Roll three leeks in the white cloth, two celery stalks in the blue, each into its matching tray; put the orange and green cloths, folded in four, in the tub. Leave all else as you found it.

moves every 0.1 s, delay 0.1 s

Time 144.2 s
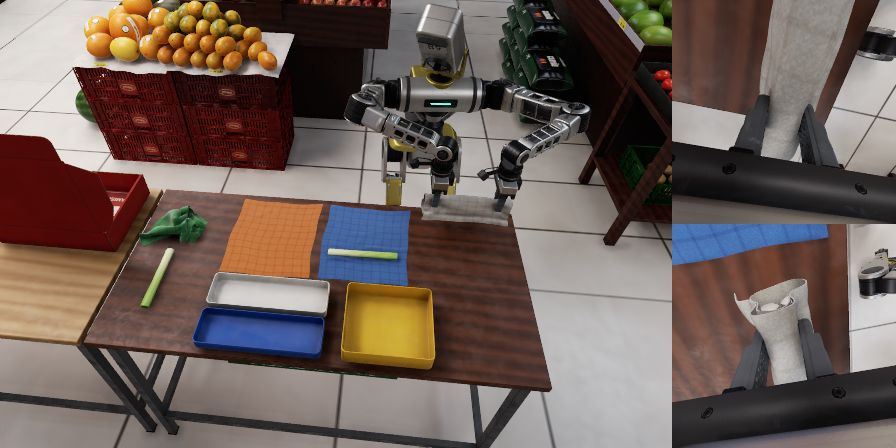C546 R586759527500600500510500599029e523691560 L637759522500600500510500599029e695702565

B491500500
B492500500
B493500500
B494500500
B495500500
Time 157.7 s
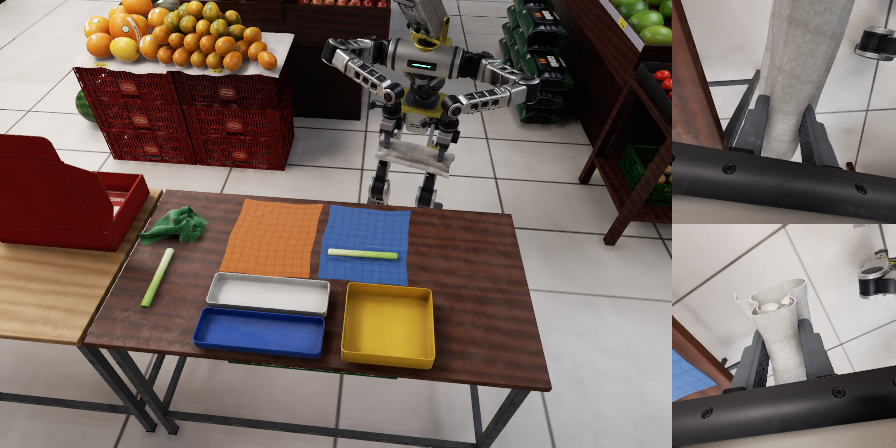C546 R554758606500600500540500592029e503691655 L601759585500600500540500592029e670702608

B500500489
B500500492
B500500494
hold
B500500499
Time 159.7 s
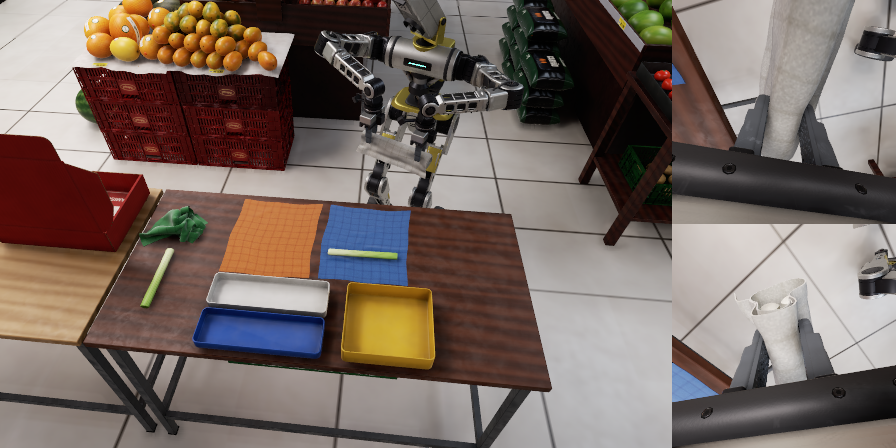C546 R537758614500600500555500584029e496691672 L581759586500600500554500584029e653702598

B500500490
B500500491
B500500494
B500500497
B500500498
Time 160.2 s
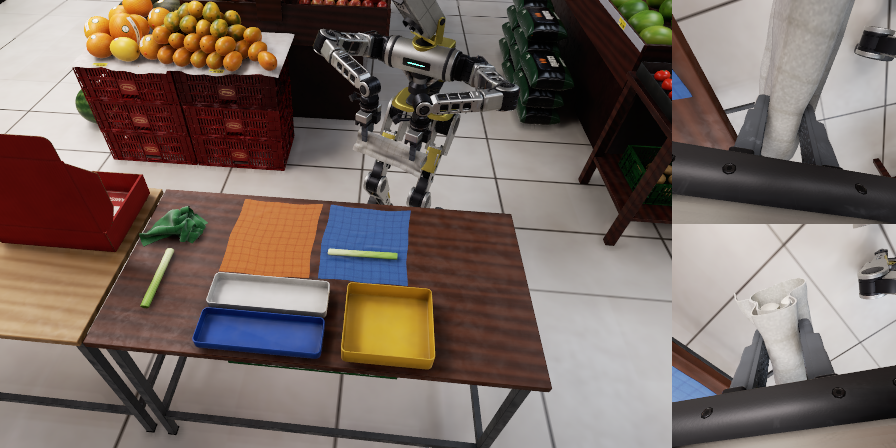C546 R534758617500600500557500582029e495691676 L577759587500600500557500582029e648702596

B500500498
B500500496
B500500494
B500500491
B500500489
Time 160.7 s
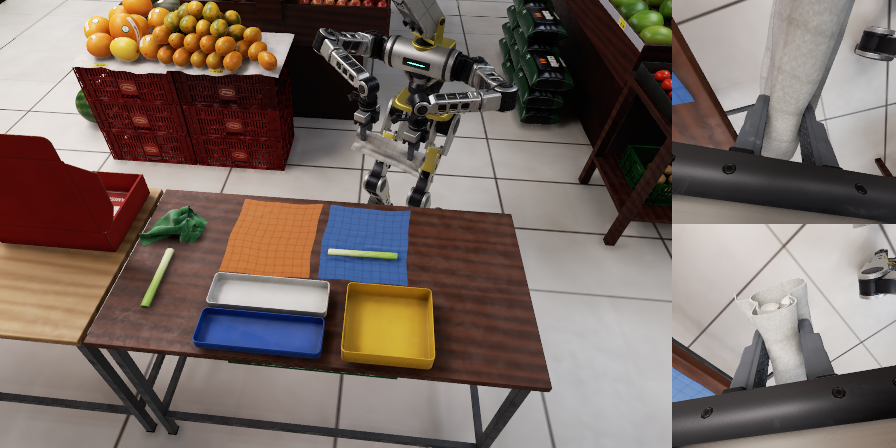C546 R533758618500600500559500581029e494691678 L574759587500600500559501581029e646702595

B500500487
B500500486
B500500484
B500500484
B500500484
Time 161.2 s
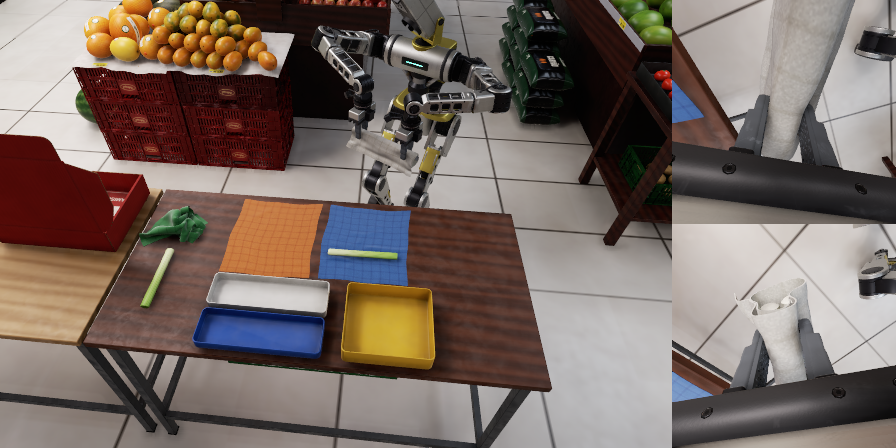C546 R528758622500600500563500577029e493691684 L567759589500600500563500578029e640702593

B500500484
B500500484
B500500484
B500500486
B500500488
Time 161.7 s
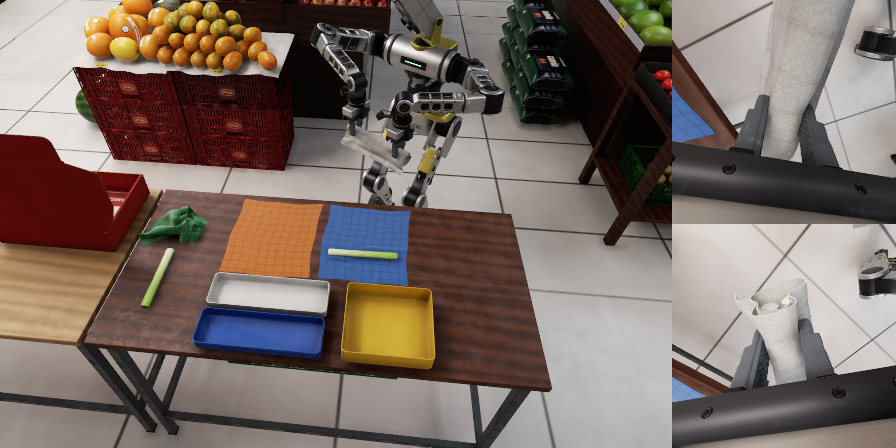C546 R523758626500600500567500574029e492691689 L561759591500600500567500574029e634702591

B500500490
B500500491
B500500494
B500500496
hold
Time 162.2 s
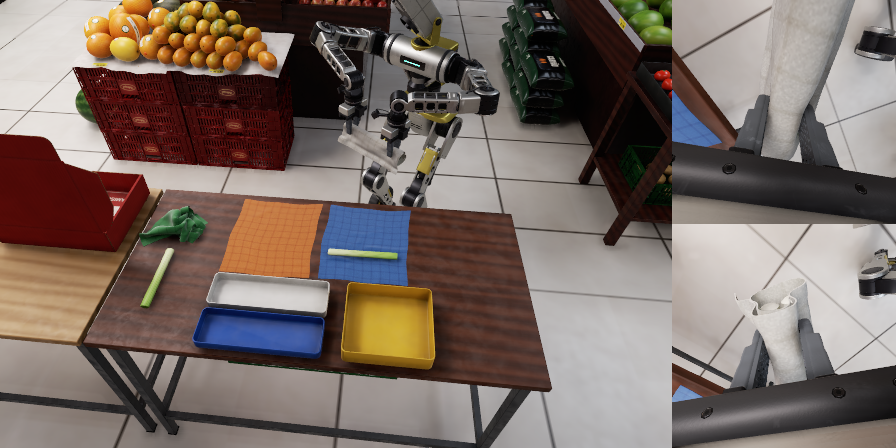C546 R520758628500600500570500572029e491691693 L557759592500600500570501572029e630702590

B500500498
B500500496
B500500494
B500500491
B500500489
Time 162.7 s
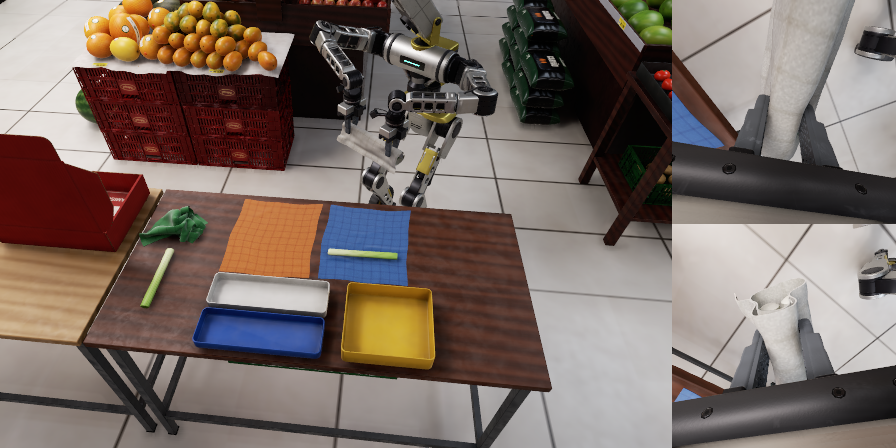C546 R519758630500600500571500570029e491691694 L555759593499600500571501571029e628702589

B500500487
B500500485
B500500484
B500500484
B500500484
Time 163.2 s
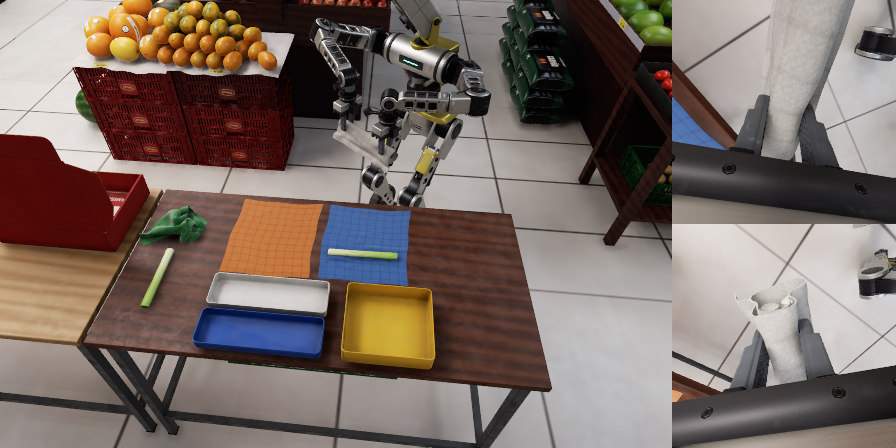C546 R515758634500600500575500566029e490691700 L549759596500600500575501567029e622702588

B500500484
B500500484
B500500485
B500500487
B500500488
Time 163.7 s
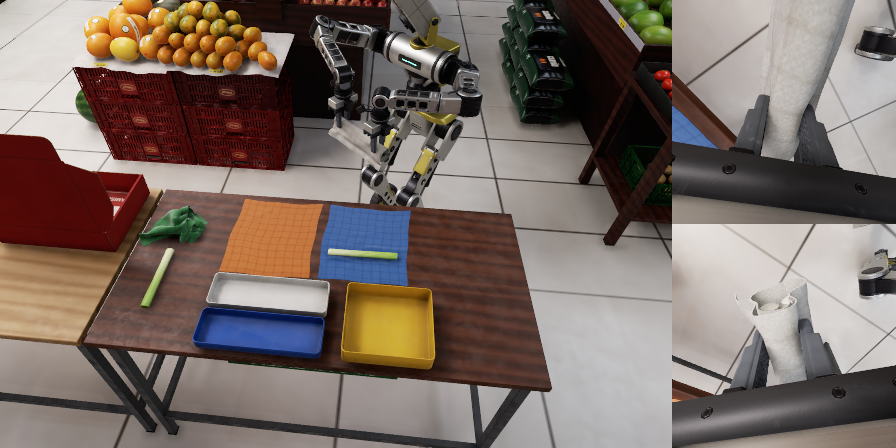C546 R510758640500600500579500562029e490691708 L542759599500600500579501562029e613702587

B500500490
B500500493
B500500495
hold
B500500499
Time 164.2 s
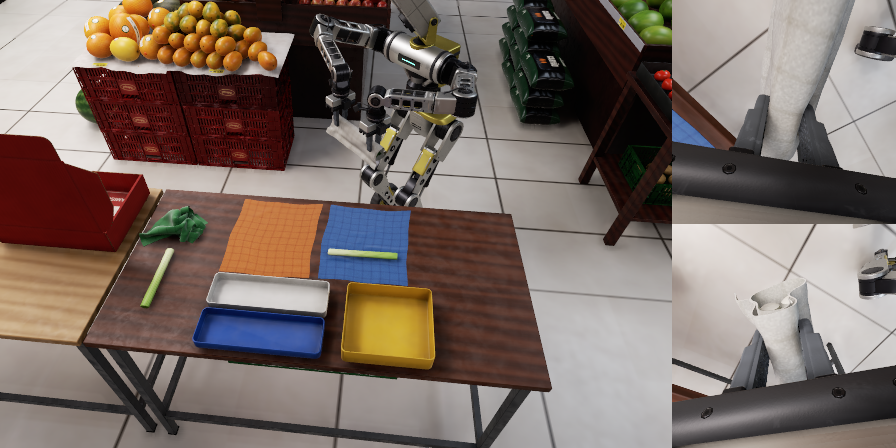C546 R509758642500600500580500559029e490691710 L539759600499600500580501560029e610702587

B500500498
B500500494
B500500492
B500500490
B500500488
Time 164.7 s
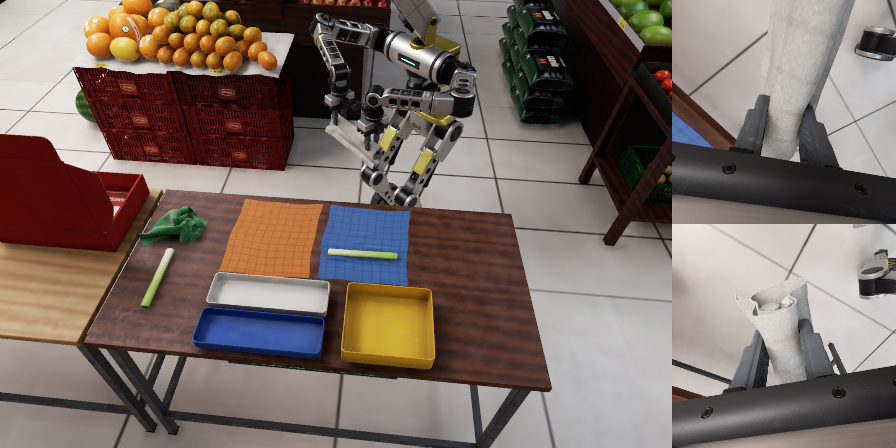C546 R508758644500600500581500558029e490691712 L537759602499600500581501558029e609702586

B500500486
B500500485
B500500484
B500500483
B500500483
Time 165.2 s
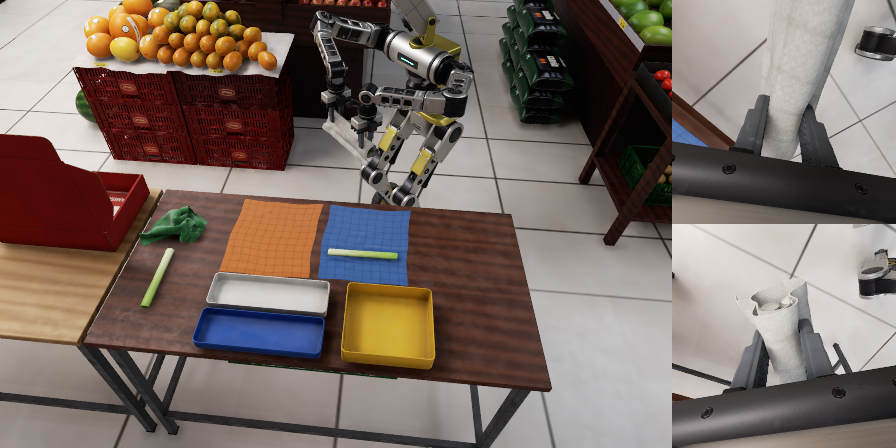C546 R504758649500600500585500553029e491691718 L531759605499600500585501553029e602702586

B500500484
B500500485
B500500486
B500500487
B500500489
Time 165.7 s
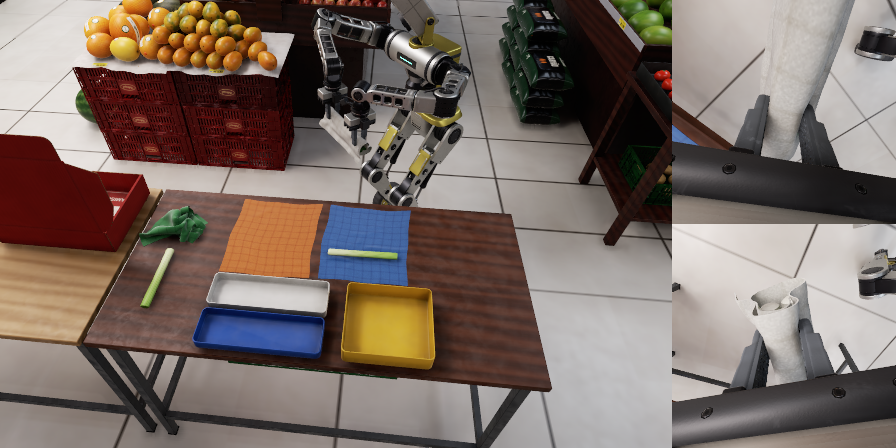C546 R500758655500600500588500548029e492691726 L525759610499600500588501548029e593702586

B500500492
B500500495
B500500497
hold
B500500498
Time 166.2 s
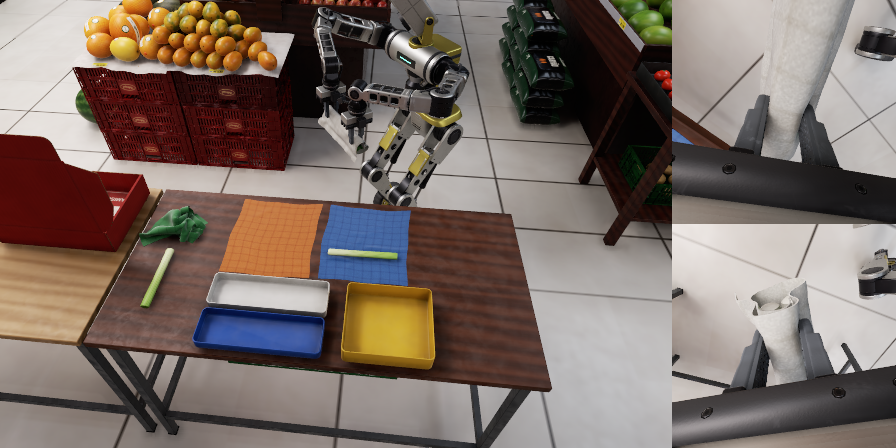C546 R499758657500600500589500546029e492691728 L523759611499600500589501546029e591702586

B500500495
B500500493
B500500491
B500500488
B500500486
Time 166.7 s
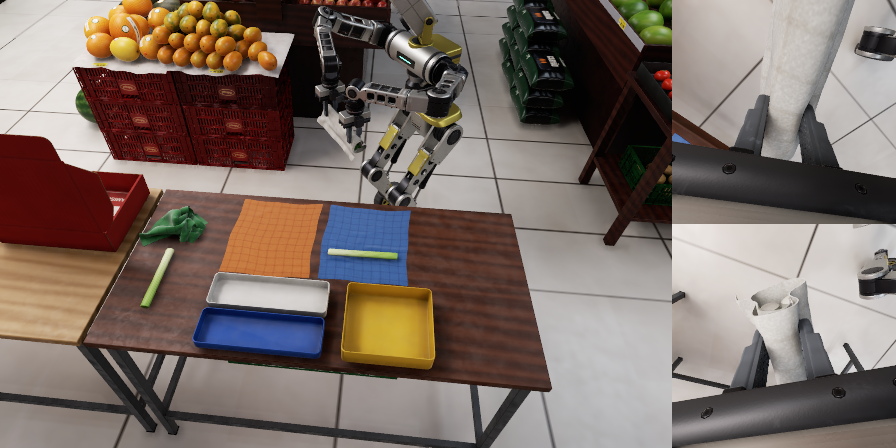C546 R498758659500600500590500544029e492691730 L521759613499600500590501544029e589702586

B500500486
B500500485
B500500484
B500500483
B500500484
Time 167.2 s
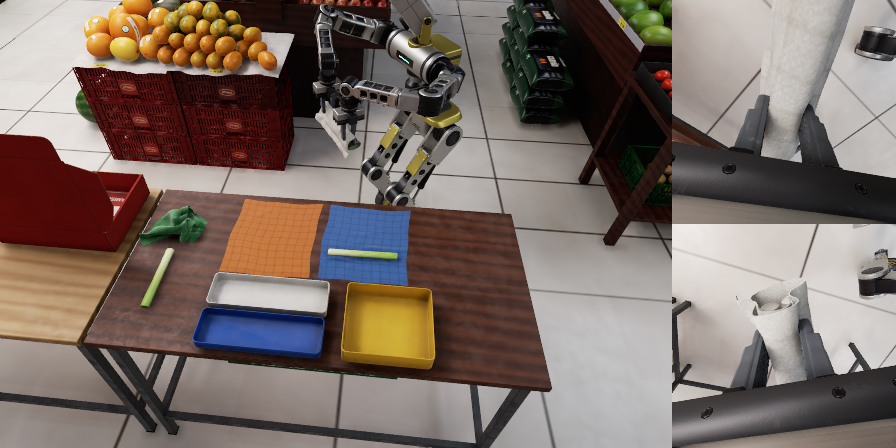C546 R496758665500600500592500539029e494691736 L515759618499600500592501539029e582702587

B500500484
B500500485
B500500487
B500500489
B500500491
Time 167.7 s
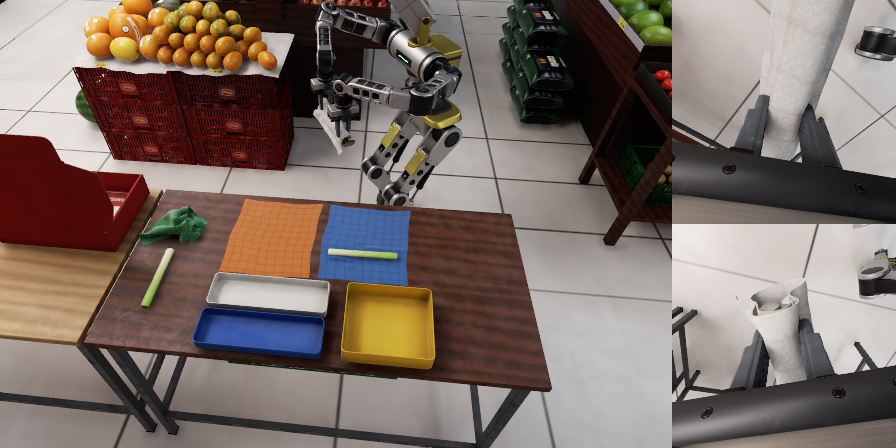C546 R493758672500600500594500533029e496691743 L510759623499600500594501533029e574702589

B500500493
B500500496
hold
B500500498
B500500496
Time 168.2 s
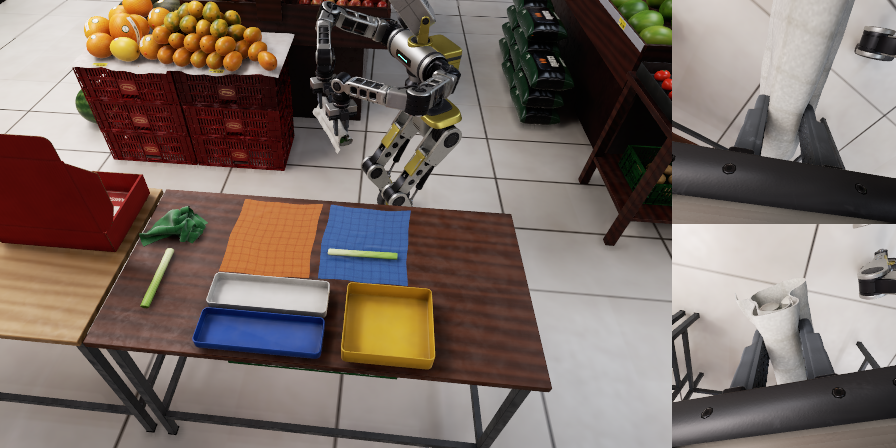C546 R493758673500600500595500532029e496691744 L509759624499600500595501532029e572702589

B500500494
B500500492
B500500490
B500500488
B500500486
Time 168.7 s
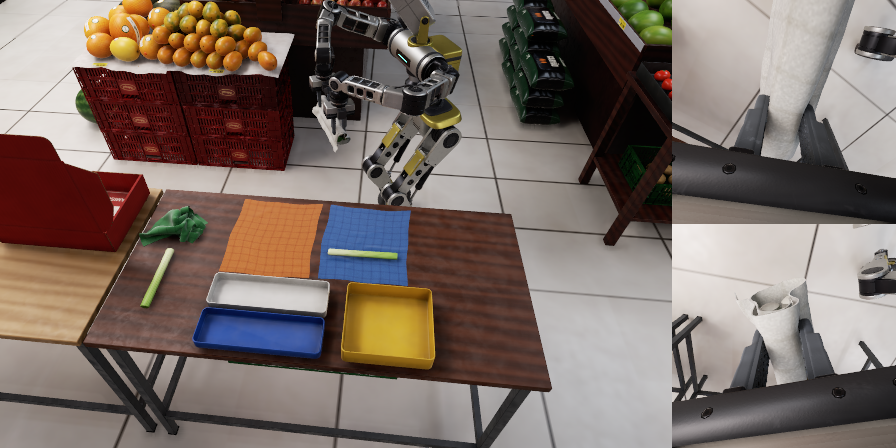C546 R492758677500600500596500529029e497691747 L507759627499600500596501529029e569702590

B500500484
B500500484
B500500484
B500500484
B500500484
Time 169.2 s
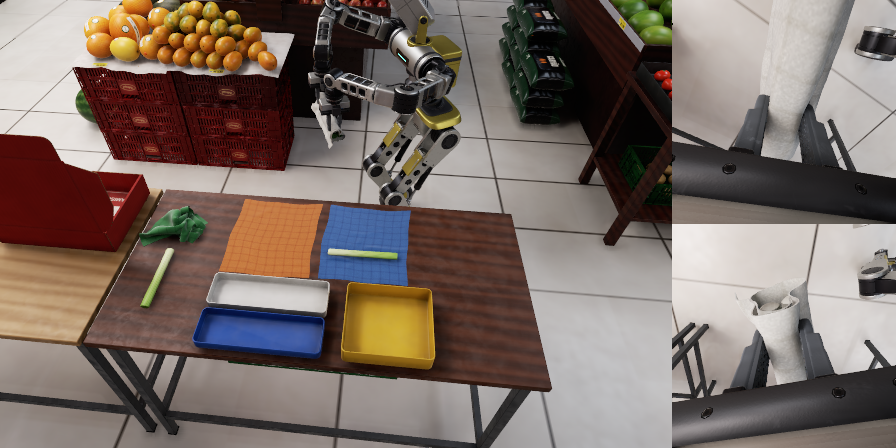C546 R490758683500600500597500523029e500691753 L502759633499600500597501523029e562702592

B500500484
B500500486
B500500487
B500500489
B500500491
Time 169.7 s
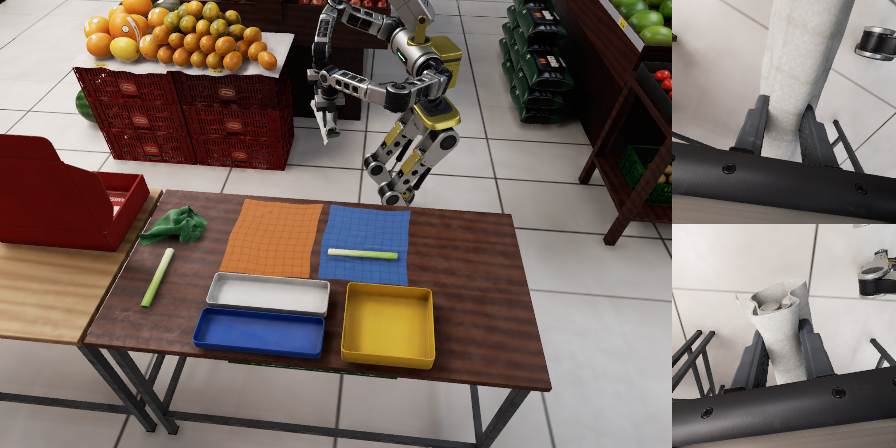C546 R489758689500600500598500517029e503691758 L498759638499600500598501518029e556702594

B500500494
B500500496
hold
B500500497
B500500493
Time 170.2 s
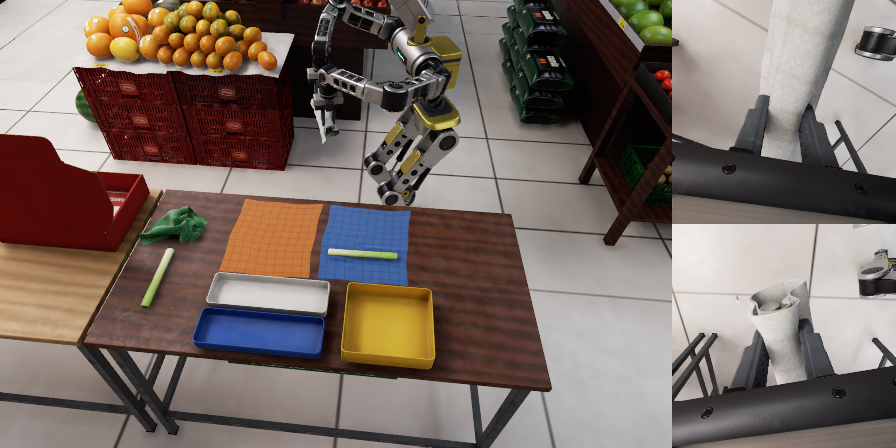C546 R489758691500600500599500516029e504691761 L496759640499600500599501516029e553702595

B500500488
B500500484
B500500480
B500500477
R500499501 B500500475
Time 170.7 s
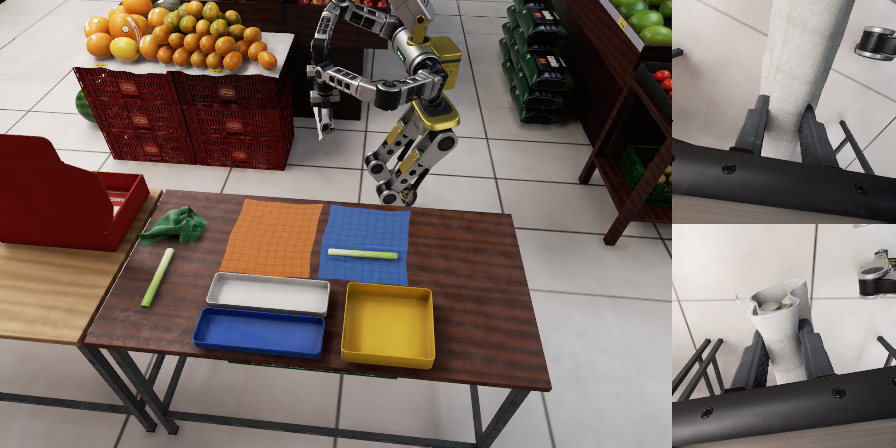C546 R488758698500600500599500510029e506691765 L493759646499600500599501510029e548702597

B500500474
B500500475
L500499500 B500500476
B500500477
B500500480
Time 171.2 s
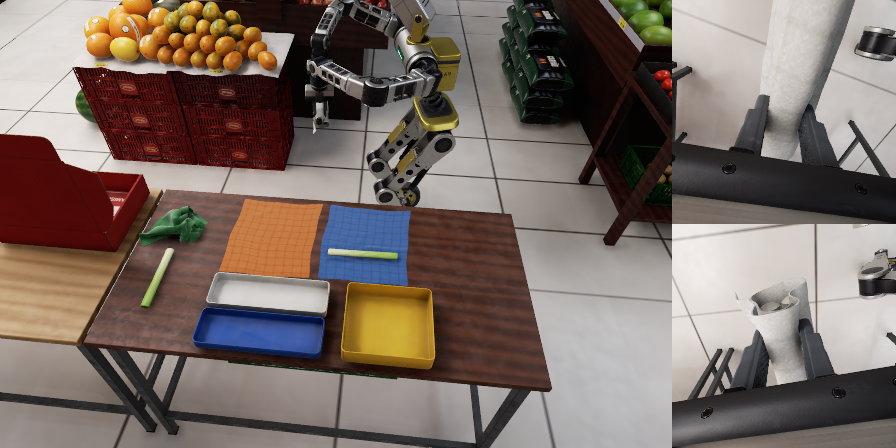C546 R487758710500600500600500499029e514691776 L487759658500600500600500500029e535702604

B500500484
B500500488
B500500492
hold
B501500501
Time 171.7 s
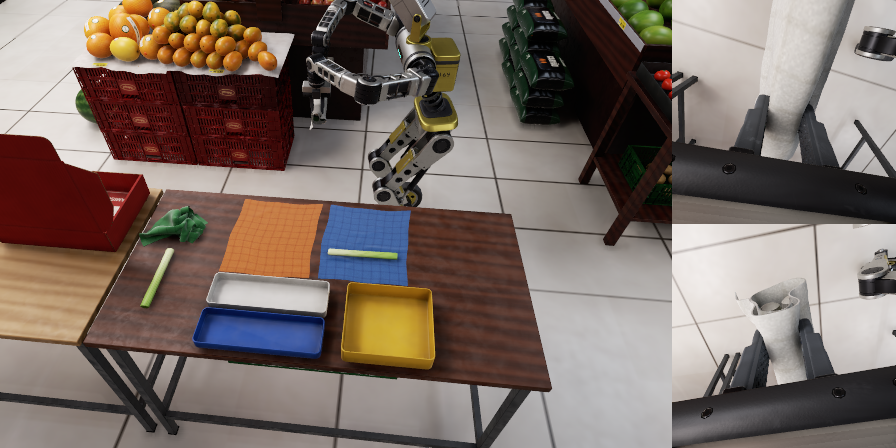C546 R488758714500600500600500495029e516691779 L485759663499600500600501496029e531702607

B502500504
R499500499 B504500506
B506500507
B507500508
B508500510
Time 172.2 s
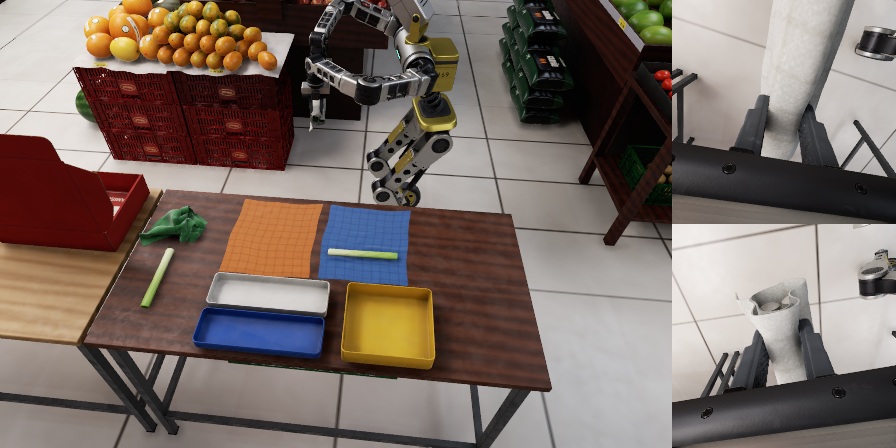C546 R485758712500600500600500497029e514691777 L484759660499600500600501498029e531702606

L501499500 B509500511
R500499500 B510500512
B510500512
B510500513
B510500513
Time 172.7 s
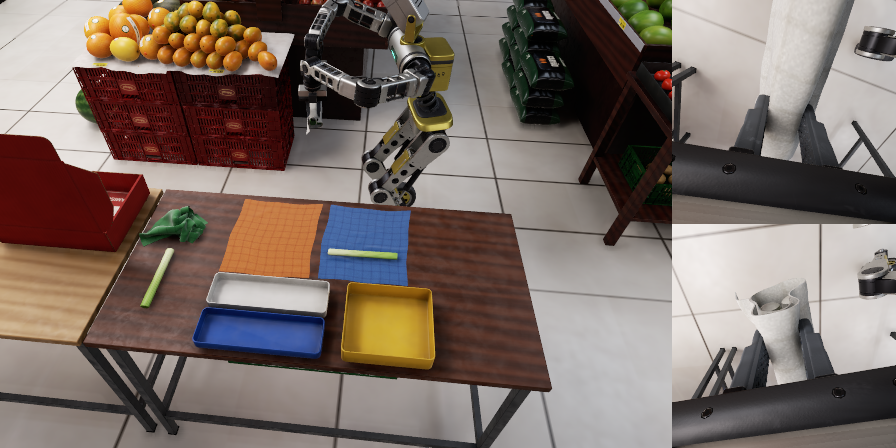C546 R480758706500600500600500502029e504691772 L481758654499600500600501502029e531702602

B509500512
B508500511
B508500510
B507500508
B505500506
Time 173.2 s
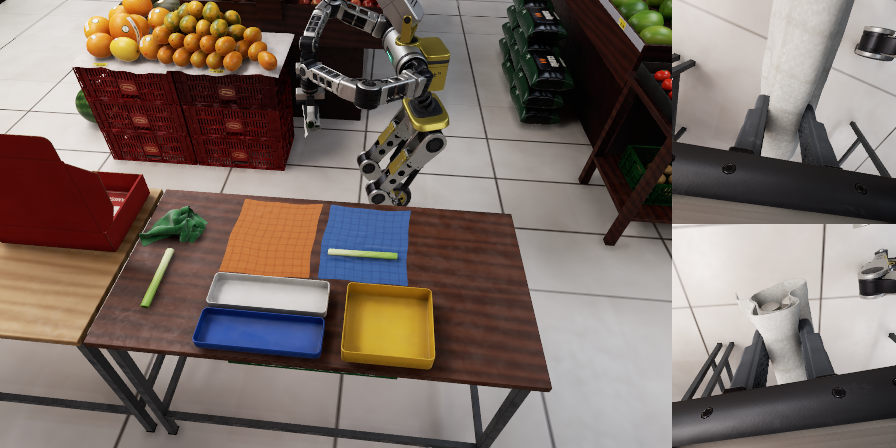C546 R475758701500600500600500506029e498691769 L479758649499600500600501506029e531702599

B504500505
hold
B501500501
B501500502
B502500503
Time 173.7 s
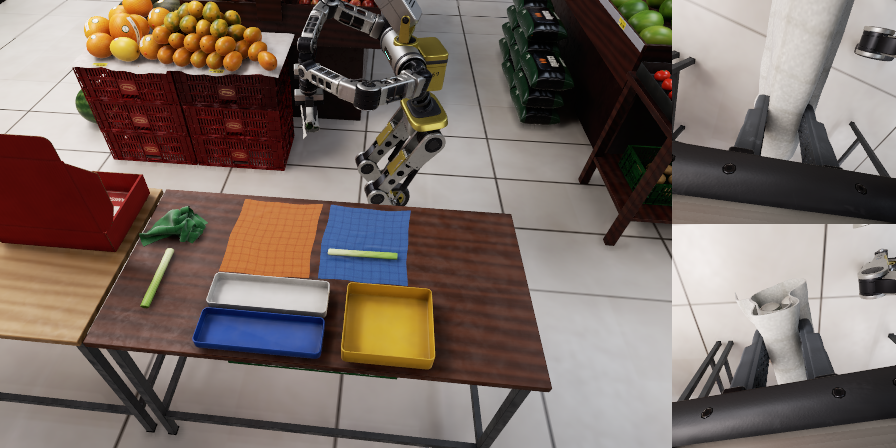C546 R474758699500600500600500507029e495691767 L478758648499600500600501507029e530702598

B504500505
B506500507
B507500509
B508500510
B509500511
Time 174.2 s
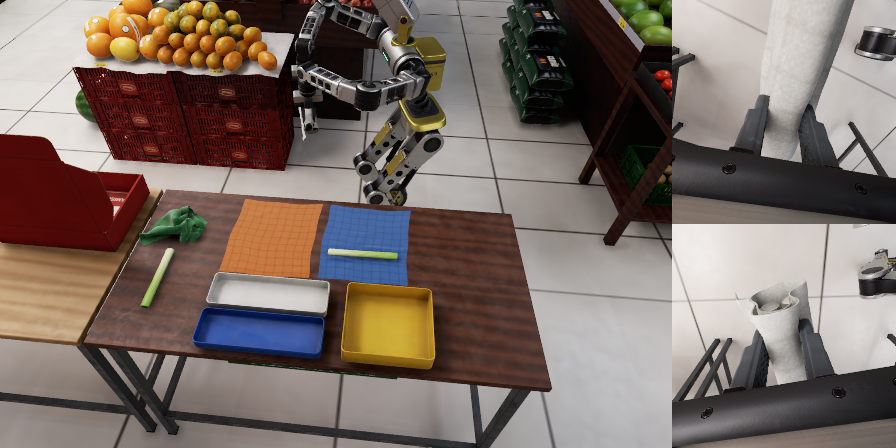C546 R472758696500600500600500510029e491691765 L477758645499600500599501510029e531702596

B510500512
B510500513
B510500513
B510501513
B510501512
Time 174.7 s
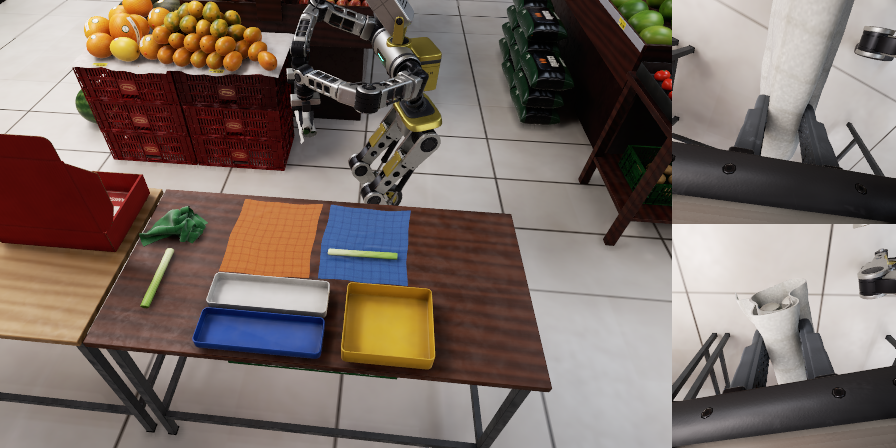C546 R466758689500600500599500515029e482691758 L474758638499600500599501515029e531702592

B509500511
B507500509
B506500508
B505500507
B504500505
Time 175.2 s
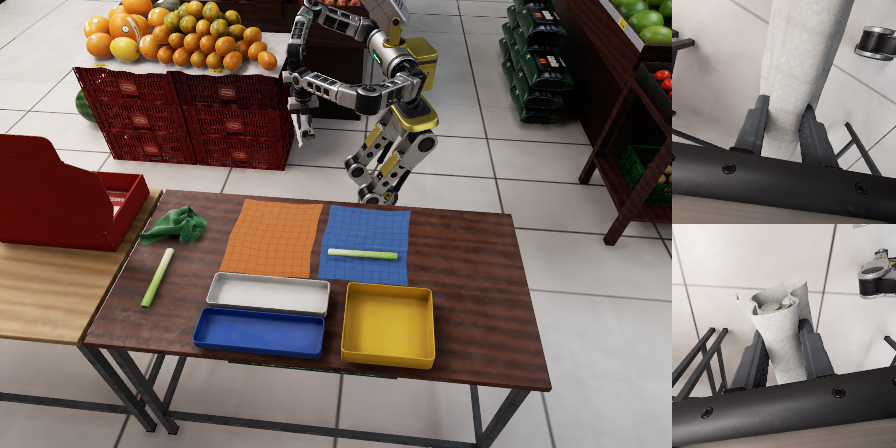C546 R463758684500600500598500518029e477691754 L473758633499600500598501518029e531702590

hold
B501500501
B501500502
B503500503
B505500505
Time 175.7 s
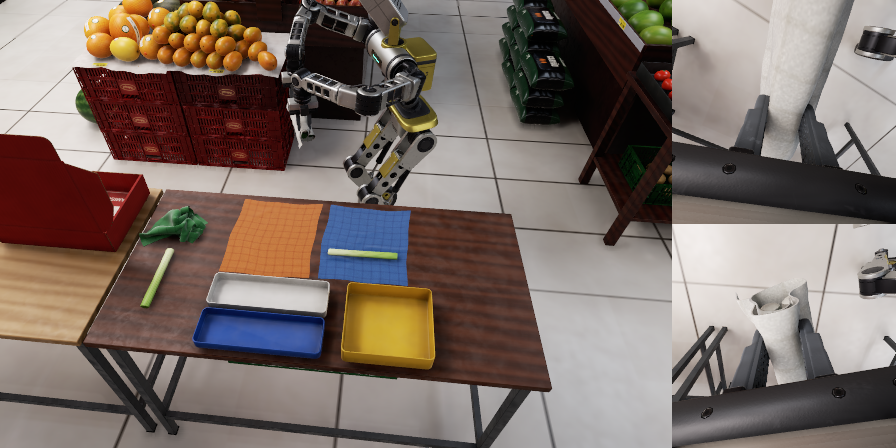C546 R462758683500600500598500519029e475691752 L472758632499600500598501519029e531702589

B506500508
B507500509
B508500510
B509500511
B510500512
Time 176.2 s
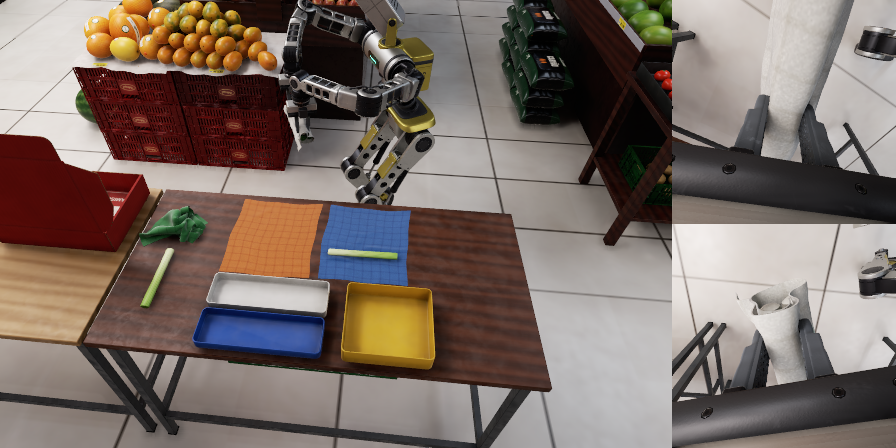C546 R460758678500600500597500522029e471691749 L471758628499600500597501522029e531702587

B510500513
B510500513
B510500512
B509500512
B508500511
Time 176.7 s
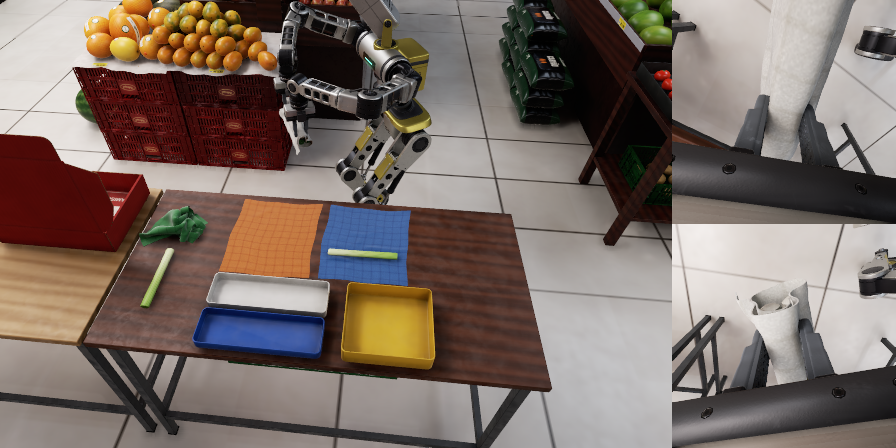C546 R455758670500600500596500527029e462691741 L470759621500600500596500527029e531702583

B507500510
B507500508
B505500506
B503500504
hold
